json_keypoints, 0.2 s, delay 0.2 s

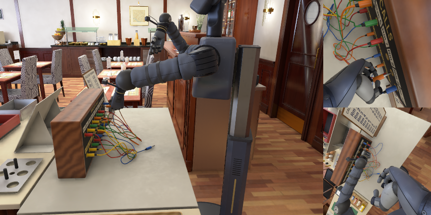R 398 -130 520, -2 91 -41, 32 -38 -87, 11, tips 17 29 106, 17 66 108, 6 43 74, -10 41 66, -21 39 59. L 645 -82 174, 65 -55 -53, 20 -55 81, 2, tips 18 -34 106, 19 -57 107, 6 -45 63, -10 -43 56, -22 -42 51. Camera -27 1197 635, 25 -92 -31, -96 -26 1
{"right": {"points": [399.7, -239.1, 568.8, 393.0, -123.8, 532.9, 402.8, -135.6, 506.3], "thumb": [17.1, 28.9, 106.1], "index": [17.3, 65.9, 107.9], "middle": [6.4, 43.2, 74.1], "ring": [-10.2, 40.6, 66.2], "little": [-21.4, 38.6, 59.2]}, "left": {"points": [566.8, -16.3, 237.5, 646.7, -88.0, 182.9, 642.3, -75.8, 164.9], "thumb": [17.8, -34.1, 105.9], "index": [19.3, -57.3, 107.5], "middle": [6.1, -45.1, 62.8], "ring": [-10.2, -43.0, 55.6], "little": [-22.1, -42.2, 50.7]}}

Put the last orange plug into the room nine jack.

{"right": {"points": [399.8, -239.0, 568.8, 393.0, -123.6, 533.0, 402.9, -135.6, 506.2], "thumb": [17.1, 28.8, 106.1], "index": [16.8, 65.8, 108.1], "middle": [6.3, 44.0, 73.6], "ring": [-10.2, 40.7, 66.4], "little": [-20.7, 38.7, 58.9]}, "left": {"points": [571.9, -11.1, 240.1, 651.7, -82.2, 184.7, 647.8, -71.2, 168.5], "thumb": [19.4, -40.6, 103.4], "index": [20.1, -49.4, 103.1], "middle": [6.1, -45.0, 62.9], "ring": [-10.4, -42.5, 56.0], "little": [-21.5, -41.8, 51.1]}}
